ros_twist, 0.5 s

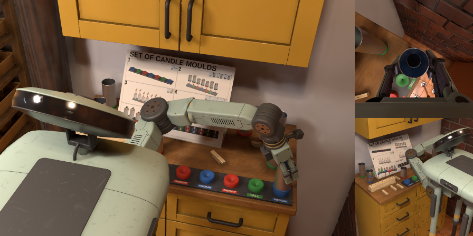R 530 -486 108, 21 -37 -90, -87 -49 0, 54. Camera -478 -339 1017, 78 16 -60, 22 -97 3

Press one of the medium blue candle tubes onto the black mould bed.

twist: {linear: {x: 0.000, y: 0.000, z: -0.052}, angular: {x: 0.00, y: 0.00, z: 0.00}}
gripper: {position: 0.041}
